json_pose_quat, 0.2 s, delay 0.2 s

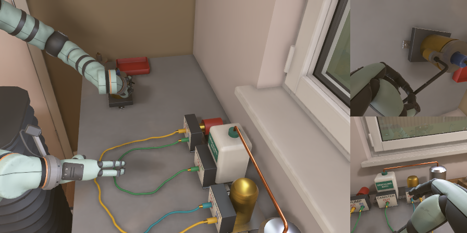R 383 -241 245, 36 70 -62, 89 -45 2, 81, tips 13 -10 103, 18 89 104, 3 90 105. L 489 250 142, 58 81 -5, 7 0 100, 0, tips 15 -31 91, 16 -43 92, 6 -38 52. Base. Camera 449 -720 751, 16 76 -63, 98 -20 1
{"right": {"position": [0.383, -0.241, 0.245], "rotation": [0.224, -0.763, -0.476, -0.376], "gripper": 0.081, "thumb": [0.013, -0.010, 0.103], "index": [0.018, 0.089, 0.104], "middle": [0.003, 0.090, 0.105]}, "left": {"position": [0.489, 0.250, 0.142], "rotation": [0.193, 0.241, 0.682, 0.663], "gripper": 0.000, "thumb": [0.015, -0.031, 0.091], "index": [0.016, -0.043, 0.092], "middle": [0.006, -0.038, 0.052]}, "base": [0.000, 0.000, 0.000]}

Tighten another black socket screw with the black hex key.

{"right": {"rotation": [0.223, -0.763, -0.476, -0.376]}, "left": {"position": [0.486, 0.247, 0.143], "rotation": [0.217, 0.258, 0.674, 0.657], "thumb": [0.016, -0.038, 0.087], "index": [0.018, -0.035, 0.086], "middle": [0.006, -0.038, 0.053]}}
